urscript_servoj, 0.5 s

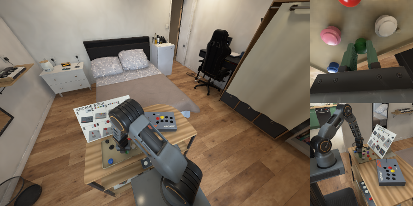R joints -29 48 113 0 20 52, 407 196 37, -1 0 -100, -38 -93 1, 23. Torso joints 503. Base. Camera 16 133 817, 68 -30 -67, -40 -92 0
servoj([-0.5148, 0.8337, 1.9746, 0.0021, 0.3404, 0.9019])
rq_move(193)
set_torso([0.503])
set_base([0.000, 0.000, 0.0000])

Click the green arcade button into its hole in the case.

servoj([-0.3843, 0.6489, 2.0513, 0.0000, 0.4490, 0.7738])
rq_move(255)
set_base([0.000, 0.000, -0.0005])
